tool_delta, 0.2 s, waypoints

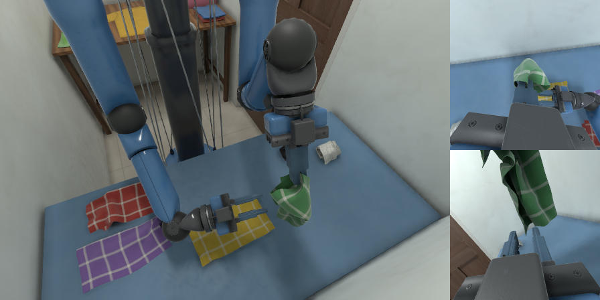R 104 536 236, 96 -17 21, 27 40 -88, 27. L 146 354 213, 19 83 -53, -98 14 -14, 2. Base. Camera 1444, 2 79 61, 100 -2 0

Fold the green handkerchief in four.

R500500500500500500500 L500500500500500500498 B500500500
